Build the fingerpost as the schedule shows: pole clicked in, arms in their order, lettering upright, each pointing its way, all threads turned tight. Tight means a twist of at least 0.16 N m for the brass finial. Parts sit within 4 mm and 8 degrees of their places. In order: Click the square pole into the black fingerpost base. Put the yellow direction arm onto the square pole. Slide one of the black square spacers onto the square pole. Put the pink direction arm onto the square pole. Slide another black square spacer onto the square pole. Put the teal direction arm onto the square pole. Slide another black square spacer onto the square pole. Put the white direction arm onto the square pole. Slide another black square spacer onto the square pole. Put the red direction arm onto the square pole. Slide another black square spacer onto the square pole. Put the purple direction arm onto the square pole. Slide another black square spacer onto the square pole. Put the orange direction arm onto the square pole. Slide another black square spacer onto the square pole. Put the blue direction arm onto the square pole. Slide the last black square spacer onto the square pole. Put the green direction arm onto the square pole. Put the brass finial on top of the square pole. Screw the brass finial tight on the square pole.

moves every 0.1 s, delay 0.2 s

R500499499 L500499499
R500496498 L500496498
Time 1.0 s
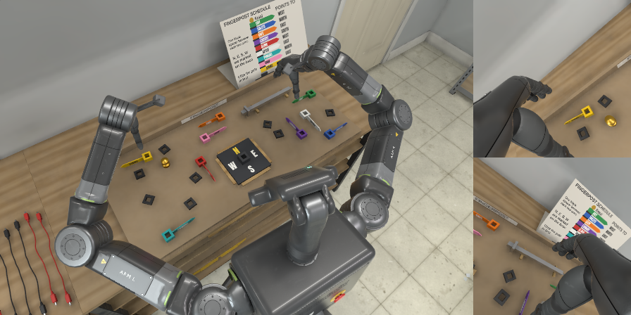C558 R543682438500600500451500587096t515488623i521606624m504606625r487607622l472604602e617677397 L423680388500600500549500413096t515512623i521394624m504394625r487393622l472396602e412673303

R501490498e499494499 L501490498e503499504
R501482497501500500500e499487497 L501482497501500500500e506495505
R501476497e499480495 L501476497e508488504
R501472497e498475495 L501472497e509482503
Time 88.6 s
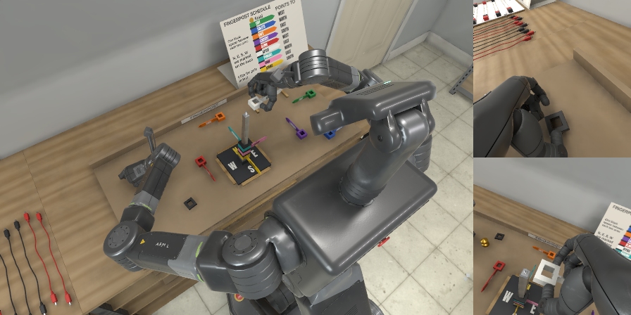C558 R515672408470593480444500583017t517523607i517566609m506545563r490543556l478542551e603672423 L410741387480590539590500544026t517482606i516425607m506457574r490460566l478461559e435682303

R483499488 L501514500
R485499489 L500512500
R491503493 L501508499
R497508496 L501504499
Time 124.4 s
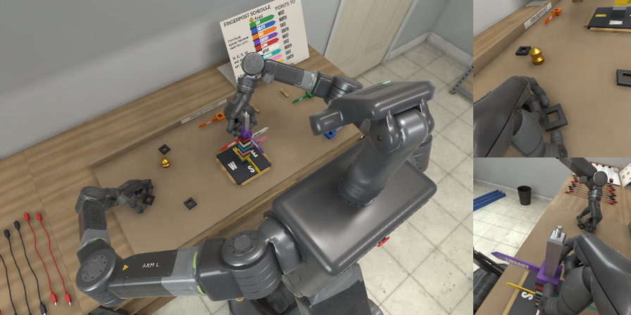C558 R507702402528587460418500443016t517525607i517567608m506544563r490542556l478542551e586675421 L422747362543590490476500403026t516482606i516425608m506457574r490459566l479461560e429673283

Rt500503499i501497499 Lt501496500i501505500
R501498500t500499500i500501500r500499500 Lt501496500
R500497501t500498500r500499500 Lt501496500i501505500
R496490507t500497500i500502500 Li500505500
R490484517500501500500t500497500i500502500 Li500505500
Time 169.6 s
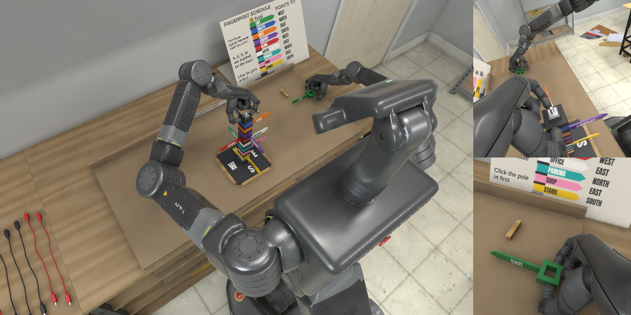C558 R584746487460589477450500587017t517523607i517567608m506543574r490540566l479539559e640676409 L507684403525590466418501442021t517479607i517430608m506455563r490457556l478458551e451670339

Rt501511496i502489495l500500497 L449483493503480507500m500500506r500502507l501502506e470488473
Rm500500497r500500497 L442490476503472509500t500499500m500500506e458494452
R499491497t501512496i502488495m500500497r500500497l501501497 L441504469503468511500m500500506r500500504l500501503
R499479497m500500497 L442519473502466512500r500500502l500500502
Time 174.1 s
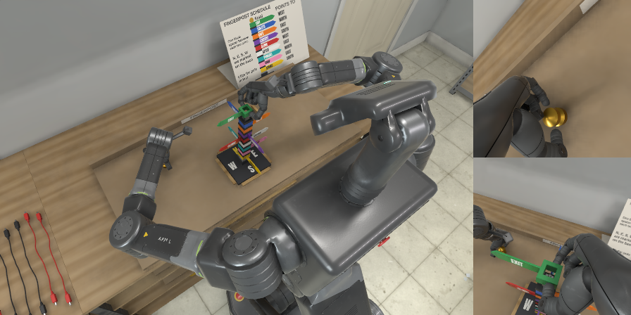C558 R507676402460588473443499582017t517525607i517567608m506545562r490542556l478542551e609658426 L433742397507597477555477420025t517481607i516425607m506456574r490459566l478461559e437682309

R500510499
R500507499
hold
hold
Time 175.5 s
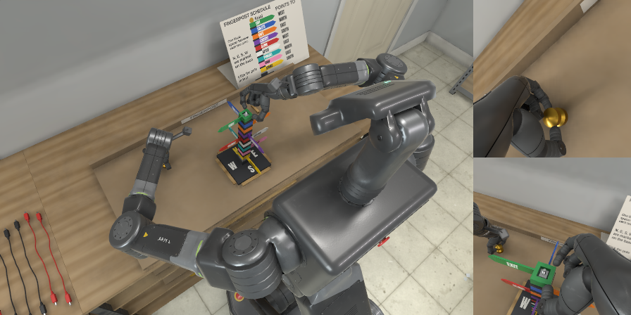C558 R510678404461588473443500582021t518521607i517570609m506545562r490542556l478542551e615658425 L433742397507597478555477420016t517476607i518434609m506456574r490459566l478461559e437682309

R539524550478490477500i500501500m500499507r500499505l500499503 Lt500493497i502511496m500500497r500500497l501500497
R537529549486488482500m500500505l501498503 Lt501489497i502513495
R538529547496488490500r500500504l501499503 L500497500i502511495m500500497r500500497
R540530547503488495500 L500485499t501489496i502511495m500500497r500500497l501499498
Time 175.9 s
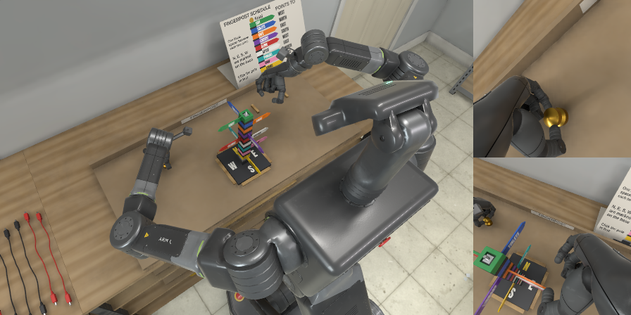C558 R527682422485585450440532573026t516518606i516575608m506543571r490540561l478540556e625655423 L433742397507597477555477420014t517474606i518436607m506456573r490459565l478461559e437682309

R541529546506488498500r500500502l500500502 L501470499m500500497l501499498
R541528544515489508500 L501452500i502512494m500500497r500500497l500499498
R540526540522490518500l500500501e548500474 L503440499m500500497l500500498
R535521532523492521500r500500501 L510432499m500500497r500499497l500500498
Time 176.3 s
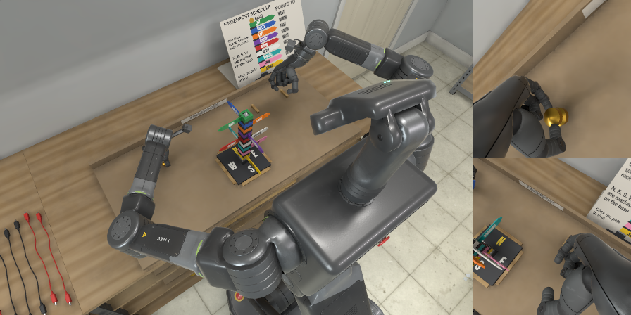C558 R543695441502585447432540562026t516519606i516575608m506543574r490540565l479539559e631658420 L433737397507597478555478420012t517473607i518436608m506456569r490459561l479460555e436680309

R526515522518494517500 L520433499e493472510
R513508512511497510500 L532437499m500500497r500499497l500499498
L541444499
L549449499
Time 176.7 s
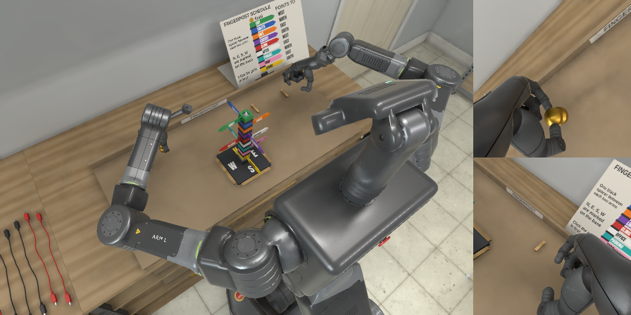C558 R557705456485595472419505559026t516519606i516575608m506543574r490540566l479539560e647657411 L438712397507597478555478420012t518473607i518436608m506456565r490459559l479460553e433671311

L553451499m500499499r500499499l500499499e508480528
L554452499e507465529
L556452499e507449528
L556454498e509438525
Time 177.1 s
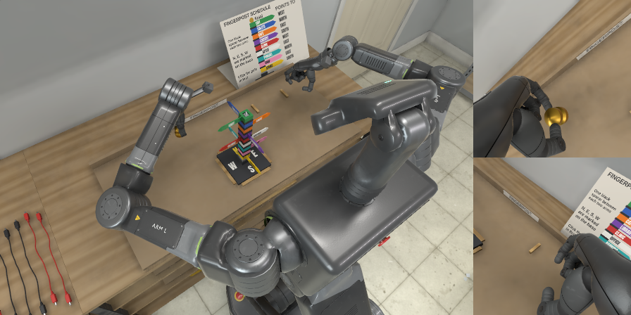C558 R558706458482595475419500559026t516519606i516575608m506543574r490540566l479539560e649657409 L456691397507597478555478420012t518473607i517436608m506456563r490458557l478459551e434663320

L556456498e515434524
L558464498e521436522
L557474498e527447523
L549489498e525468521
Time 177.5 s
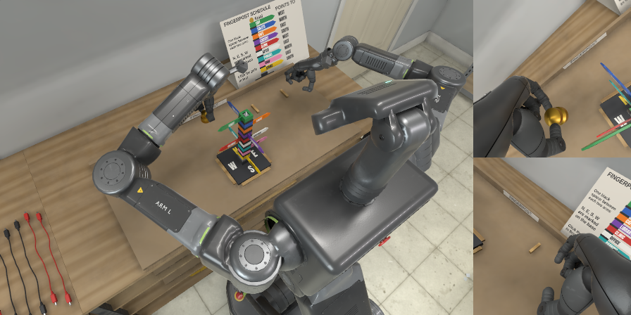C558 R558705458482595475419500559026t516519606i516575608m506543574r490540566l479539560e649657409 L479672397506597478555478419012t518473607i517436608m506455562r490458556l478458551e438640330

L537499498e521481517
L520503499
hold
hold
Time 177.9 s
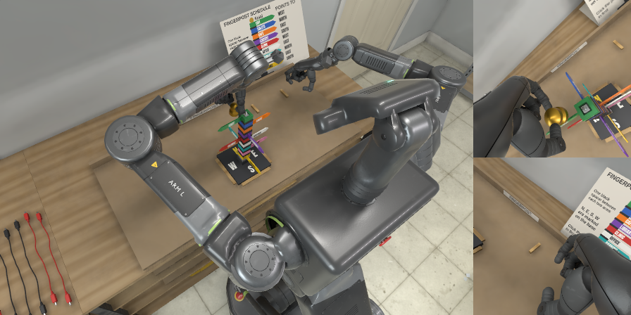C558 R558705458482595475419500559026t516519606i516575608m506543574r490540566l479539560e649657409 L499667397506597477555478420012t518473607i517436608m506455562r490458556l478458551e448625338

L499498498
hold
hold
hold
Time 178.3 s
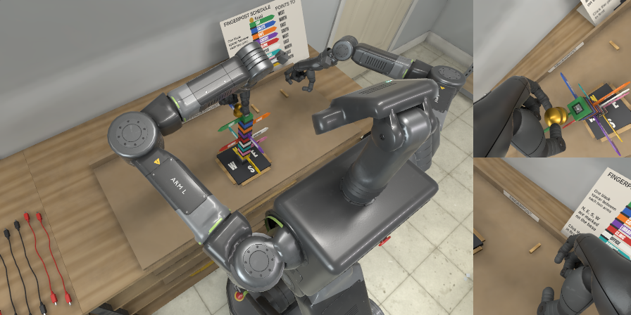C558 R557705457482595475419500559026t516519606i516575608m506543574r490540566l479539560e649657410 L501667397507597477555477420012t518473607i517436608m506455562r490458556l478458551e449624339

Le503488498
Le504479495
Lt499490495r500499499e505472492
Le505478494
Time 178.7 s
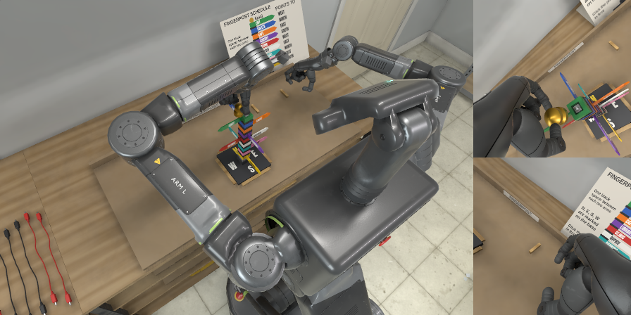C558 R558706458482595475419500559026t516519606i516575608m506543574r490540566l479539560e649657409 L501667397507597477555477420012t518473607i517436608m506455562r490458556l478458551e449623338

hold
hold
hold
L506498503499500498500
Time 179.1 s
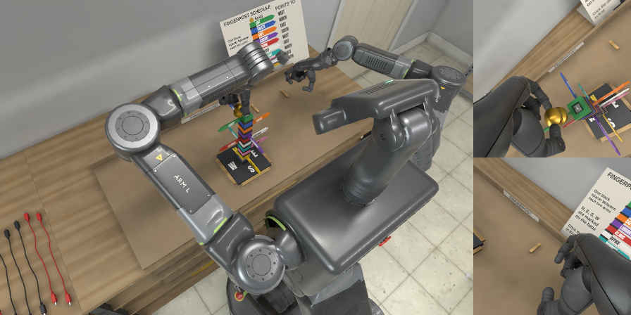C558 R558705457482595475419500559026t516519606i516575608m506543574r490540566l479539560e649657409 L501667397507597477555477420012t517473607i517436608m506455562r490457556l478458551e450615336

L512498506497500495500
L515498507497501494500
L512499506497500495500
L507500503498500497500
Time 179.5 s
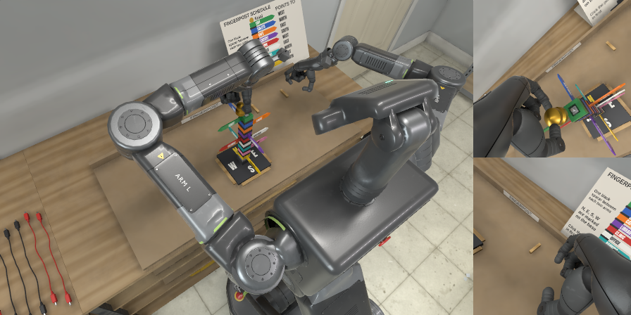C558 R558705457482595475419500559026t516519606i516575608m506543574r490540566l479539560e649657409 L503667398510596475554474420012t517473607i517436608m506455562r490457556l478458551e452615338

L503501501
hold
hold
hold
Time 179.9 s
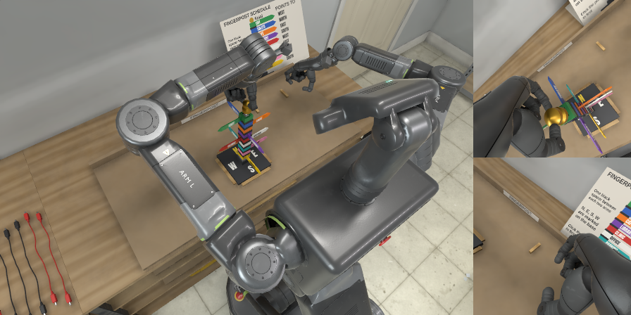C558 R558706458482595475419500559026t516519606i516575608m506543574r490540566l479539560e649657409 L507668400514595472553469421012t517473607i517436608m506455562r490457556l478458551e454617340

L499500498
L499501498500500499500
L499502498
L500503498
L500504498
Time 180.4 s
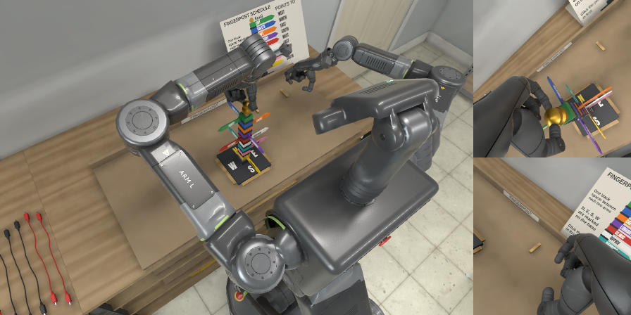C558 R558705458482595475419500559026t516519606i516575608m506543574r490540566l479539560e649657409 L507668400515595472553469421012t517473607i517436608m506455562r490457556l478458551e453617340

L500504498
hold
L499503498
hold
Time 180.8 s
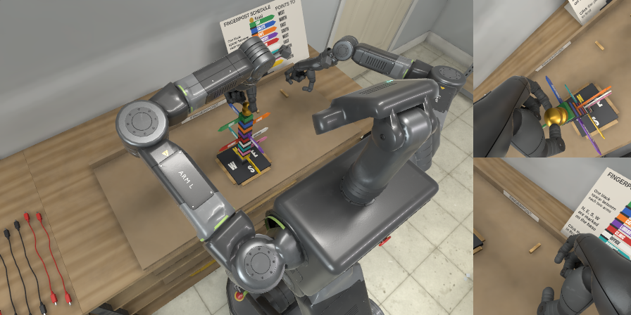C558 R558705457482595475419500559026t516519606i516575608m506543574r490540566l479539560e649657409 L507670400515595473552469421012t517473607i518436608m506455562r490457556l478458551e453618340

hold
L499498499
L499495499
L499493499
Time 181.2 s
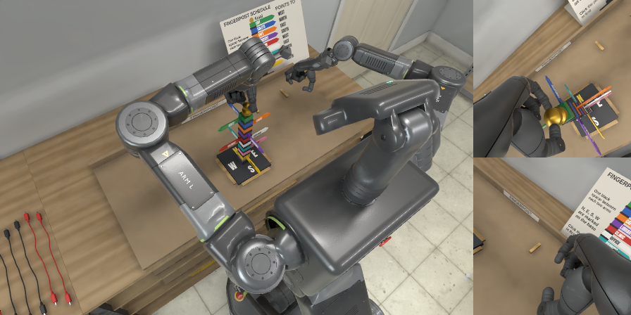C558 R558705457482595475419500559026t516519606i516575608m506543574r490540566l479539560e649657409 L507670400515595473552469421012t517473607i518436608m506455562r490457556l478458551e453618340

L500493498
hold
hold
hold
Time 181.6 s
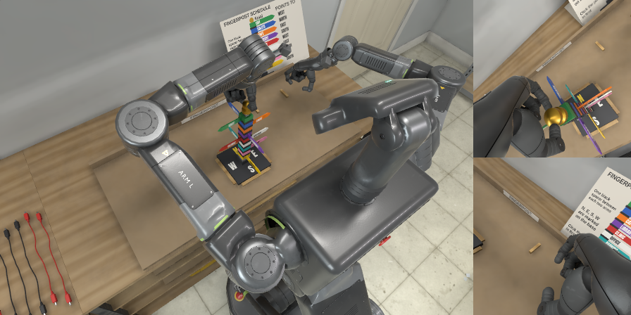C558 R558706458482595475419500559026t516519606i516575608m506543574r490540566l479539560e649657410 L507668400515595472552468421012t517473607i517436608m506455562r490457556l478458551e453618340

hold
L499500499500500499500e500498499
L499501498500500498500
L498502498
L499504498
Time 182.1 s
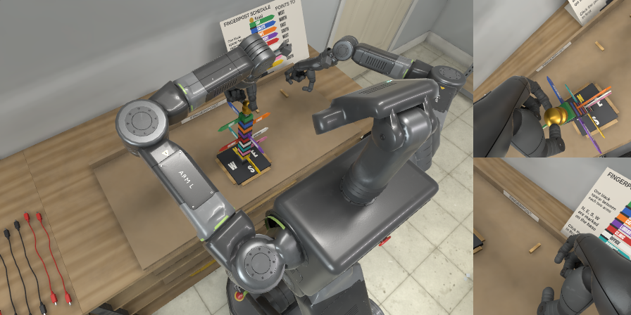C558 R558705458482595475419500559026t516519606i516575608m506543574r490540566l479539560e649657409 L507668400516595472552468421012t517473607i517436608m506455562r490457556l478458551e453617340

L500505499
L500504499
L500503498
Lt499490494i502512495
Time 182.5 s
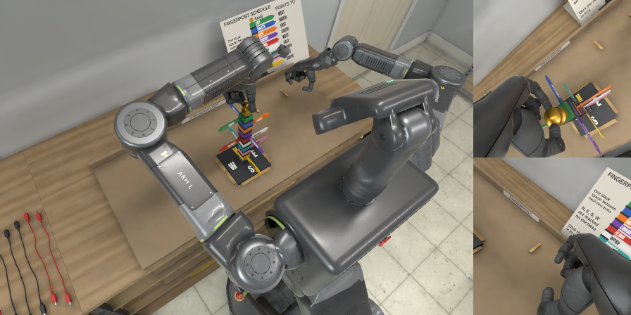C558 R558705457482595475419500559026t516519606i516575608m506543574r490540566l479539560e649657409 L507670400517595472552467421012t517473607i518436608m506455562r490457556l478458551e452618340

hold
L499503499
hold
L499501499
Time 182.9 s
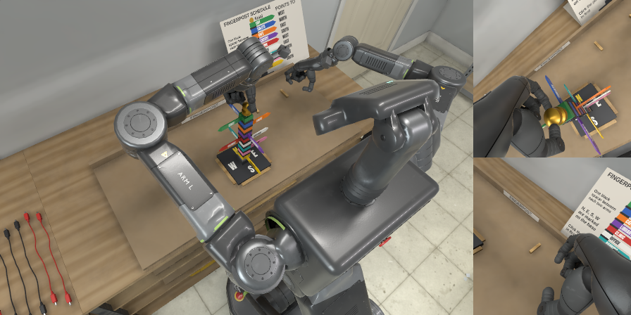C558 R558705457482595475419500559026t516519606i516575608m506543574r490540566l479539560e649657409 L507670400517595473552468421012t516473607i518436608m506455562r490457556l478458551e452618340

L500497499
L500495499
L500494498
L499494498
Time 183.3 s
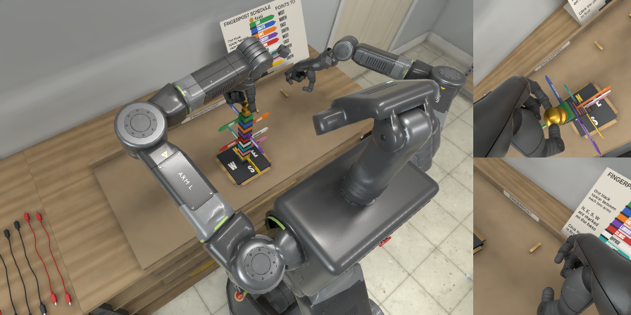C558 R558705457482595475419500559026t516519606i516575608m506543574r490540566l479539560e649657409 L507670400517595472552468421012t516472606i517435608m506455562r490457556l478458551e453618340

R500498498
hold
hold
L494497495
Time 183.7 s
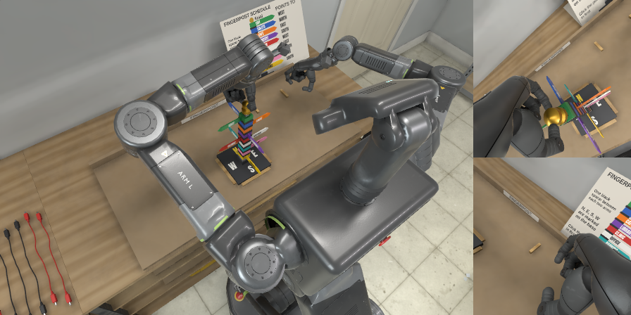C558 R558705457482595475419500559026t516519606i516575608m506543574r490540566l479539560e649657409 L507668400517595472552467421012t516472606i517435609m506455562r490457556l478458551e453617340

L488496490500500499500
L484495487
L485495488
L491496492
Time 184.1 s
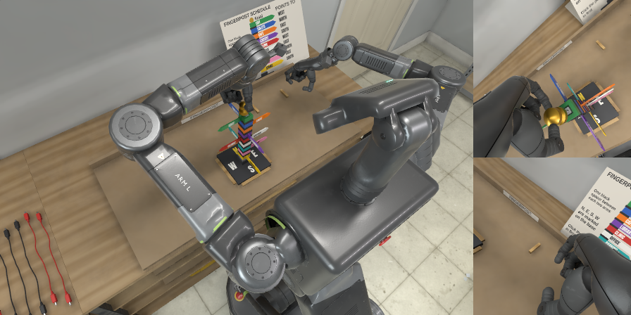C558 R558705458482595475419500559026t516519606i516575608m506543574r490540566l479539560e649657409 L504667398518594472552467421012t516472606i517435609m506455562r490457556l478458551e451617338

hold
hold
hold
hold
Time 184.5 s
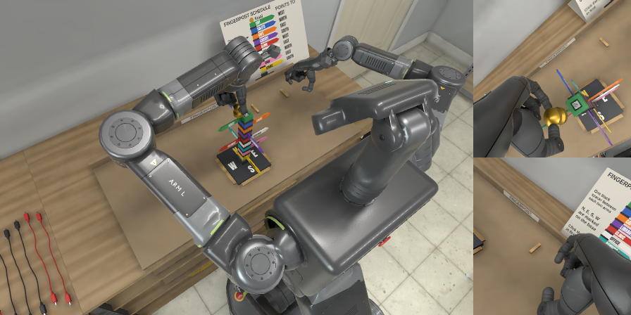C558 R558705457482595475419500559026t516519606i516575608m506543574r490540566l479539560e649657409 L501667396518594472552467421012t516472606i517435609m506455562r490457556l478458551e447618334

hold
hold
L498499498
hold
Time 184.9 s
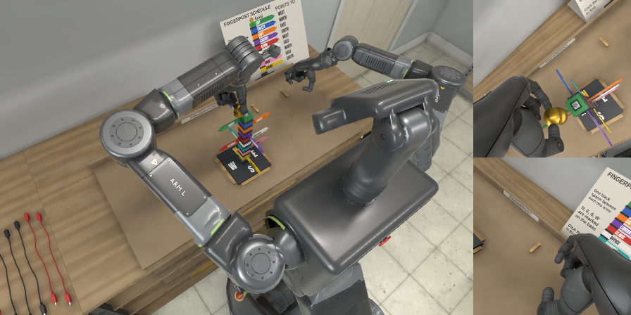C558 R558705458482595475419500559026t516519606i516575608m506543574r490540566l479539560e649657409 L501667396518594472552467421012t516472606i517435609m506455562r490457556l478458551e447618334

L499498498
L500498498
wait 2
L507499502501500501500
L514500507
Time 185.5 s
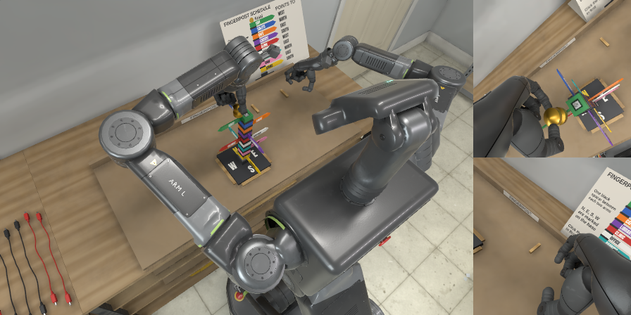C558 R558705458482595475419500559026t516519606i516575608m506543574r490540566l479539560e649657409 L500667396518594472552467421012t516472606i517435609m506455562r490457556l478458551e447618334

L516500509502500502500t501490495
L514500507
L509500503
L503501500501500500500e505497503
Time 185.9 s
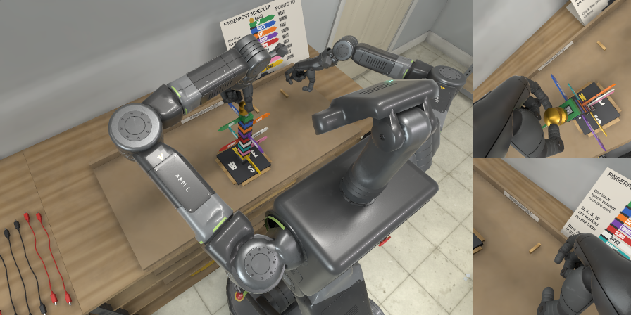C558 R558705458482595475419500559026t516519606i516575608m506543574r490540566l479539560e649657409 L505667399516595473552469420012t516472607i517435609m506455562r490457556l478458551e451617338

L500501499
hold
hold
hold
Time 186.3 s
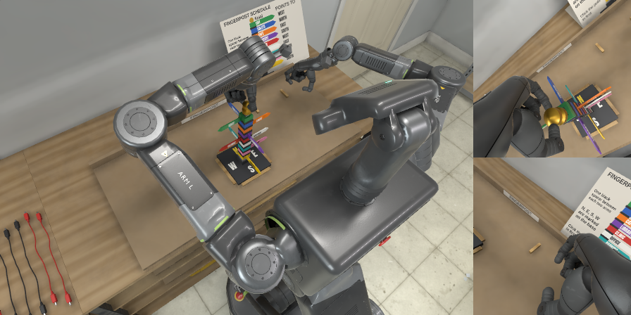C558 R558705457482595475419500559026t516519606i516575608m506543574r490540566l479539560e649657410 L507668400516595474552470420012t516472607i517435609m506455562r490457556l478458551e453617339

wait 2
L499499498
L499500498
L499502499
L500504499
L500504498
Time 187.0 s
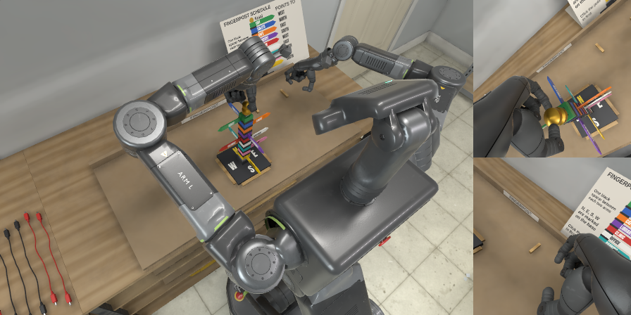C558 R558705458482595475419500559026t516519606i516575608m506543574r490540566l479539560e649657409 L507668400516595474552470420012t516472607i517435609m506455562r490457556l478458551e453617339

L500504498
hold
hold
hold
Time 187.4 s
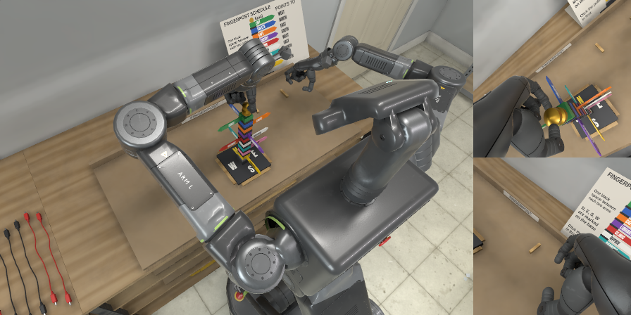C558 R558705457482595475419500559026t516519606i516575608m506543574r490540566l479539560e649657409 L507670400516595475552470420012t516472607i517435608m506455562r490457556l478458551e452617339

L500499498
L500495498
L500494498
L499493499
hold
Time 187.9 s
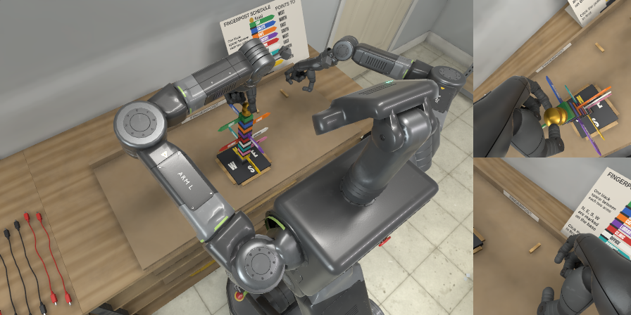C558 R558706458482595475419500559026t516519606i516575608m506543574r490540566l479539560e649657409 L507669400515595474552470420012t516472607i517435609m506455562r490457556l478458551e452617339

hold
hold
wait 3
L501499499
hold
